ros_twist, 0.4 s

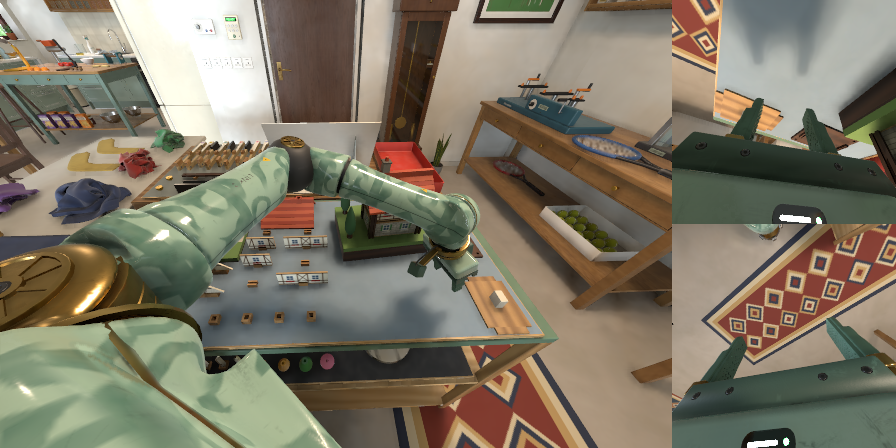R 230 -489 244, 1 -1 -100, 95 33 0, 110. L 549 48 92, 29 -19 -94, 55 84 0, 55. Base. Head 39 42. Camera 140 53 537, 58 47 -67, 63 -77 0

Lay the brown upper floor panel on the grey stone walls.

right_twist: {linear: {x: 0.000, y: 0.000, z: 0.000}, angular: {x: 0.00, y: 0.00, z: 0.00}}
right_gripper: {position: 0.110}
left_twist: {linear: {x: 0.104, y: -0.213, z: -0.009}, angular: {x: -0.07, y: -0.10, z: -0.46}}
left_gripper: {position: 0.055}
cmd_vel: {linear: {x: 0.000, y: 0.000}, angular: {z: 0.000}}
head: {pan: 0.00, tilt: 0.00}
